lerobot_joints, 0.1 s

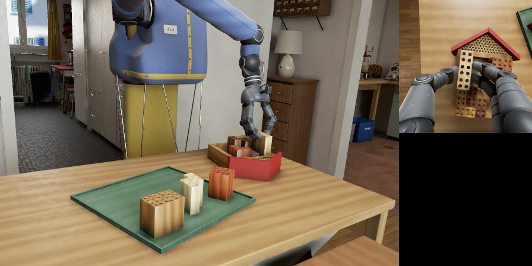R joints 101 19 -118 108 -64 -20 -87, 783 -14 124, 38 -3 -92, -11 -99 -2, 22, tips 0 -24 176, 15 21 178, -15 20 178. Torso joints 756. Camera 1643 -868 405, -80 55 -24, 55 83 5
{"j1.pos": 100.9, "j2.pos": 18.6, "j3.pos": -118.0, "j4.pos": 107.6, "j5.pos": -64.1, "j6.pos": -20.1, "j7.pos": -86.7, "grip.pos": 14, "thumb_x.pos": 0.0, "thumb_y.pos": -23.9, "thumb_z.pos": 176.0, "index_x.pos": 15.2, "index_y.pos": 21.3, "index_z.pos": 178.1, "middle_x.pos": -15.2, "middle_y.pos": 19.7, "middle_z.pos": 177.7, "t1.pos": 755.6}

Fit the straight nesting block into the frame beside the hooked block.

{"j1.pos": 100.1, "j2.pos": 18.4, "j3.pos": -118.3, "j4.pos": 107.1, "j5.pos": -63.7, "j6.pos": -20.7, "j7.pos": -86.9, "grip.pos": 5, "thumb_x.pos": 0.0, "thumb_y.pos": -8.5, "thumb_z.pos": 170.2, "index_x.pos": 15.2, "index_y.pos": 8.6, "index_z.pos": 174.1, "middle_x.pos": -15.2, "middle_y.pos": 7.7, "middle_z.pos": 173.6, "t1.pos": 755.4}
